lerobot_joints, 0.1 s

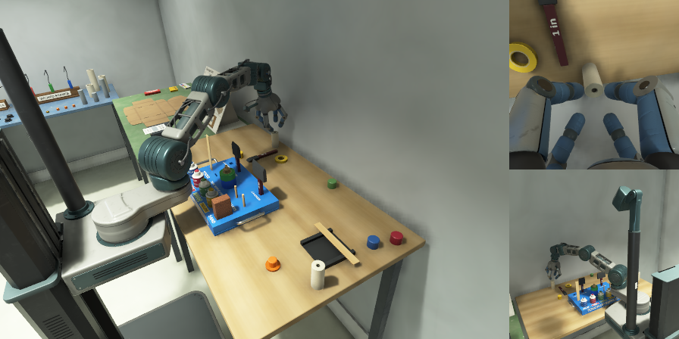R joints -8 -22 55 44 3 63 -13, 749 316 122, 27 13 -96, 73 63 28, 45, tips 0 -32 157, 32 0 157, 0 32 158, -32 0 158. Torso joints 573. Base. Camera 132 -776 676, 35 77 -53, 88 -46 -8
{"j1.pos": -8.2, "j2.pos": -21.9, "j3.pos": 55.2, "j4.pos": 44.4, "j5.pos": 3.1, "j6.pos": 63.4, "j7.pos": -13.1, "grip.pos": 28, "thumb_x.pos": 0.0, "thumb_y.pos": -31.7, "thumb_z.pos": 157.4, "index_x.pos": 32.0, "index_y.pos": 0.0, "index_z.pos": 157.0, "middle_x.pos": 0.0, "middle_y.pos": 32.2, "middle_z.pos": 157.6, "ring_x.pos": -31.9, "ring_y.pos": 0.0, "ring_z.pos": 157.6, "t1.pos": 572.7, "forward.pos": 0.0, "left.pos": 0.0, "turn_left.pos": 0.0}

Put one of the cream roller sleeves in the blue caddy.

{"j1.pos": -8.7, "j2.pos": -21.3, "j3.pos": 56.8, "j4.pos": 43.3, "j5.pos": 3.1, "j6.pos": 62.0, "j7.pos": -12.9, "grip.pos": 28, "thumb_x.pos": 0.0, "thumb_y.pos": -31.9, "thumb_z.pos": 157.5, "index_x.pos": 32.4, "index_y.pos": 0.0, "index_z.pos": 157.1, "middle_x.pos": 0.0, "middle_y.pos": 32.4, "middle_z.pos": 156.9, "ring_x.pos": -32.1, "ring_y.pos": 0.0, "ring_z.pos": 157.3, "t1.pos": 572.8, "forward.pos": 0.0, "left.pos": 0.0, "turn_left.pos": 0.0}
